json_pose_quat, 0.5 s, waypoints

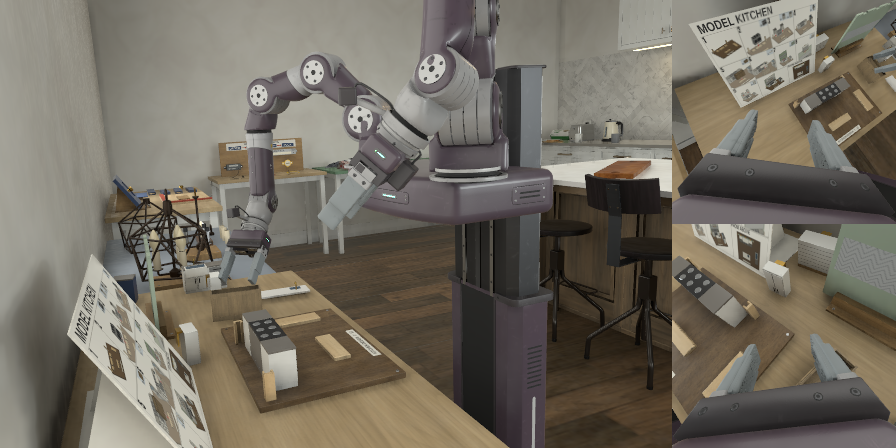R 376 -309 921, 47 50 -72, 73 -68 0, 71. L 329 267 1155, 51 -43 -75, -64 -77 0, 71. Base. Camera 601 945 1276, -36 -92 -19, -93 37 -5
{"right": {"position": [0.376, -0.309, 0.921], "rotation": [0.147, -0.850, -0.373, -0.341], "gripper": 0.071}, "left": {"position": [0.329, 0.267, 1.155], "rotation": [0.121, 0.879, -0.321, 0.333], "gripper": 0.071}, "base": [0.000, 0.000, 0.000]}

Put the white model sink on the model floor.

{"right": {"position": [0.376, -0.520, 0.916], "rotation": [0.060, -0.919, -0.165, -0.353]}, "left": {"position": [0.329, 0.266, 1.155], "rotation": [0.121, 0.879, -0.320, 0.333]}}
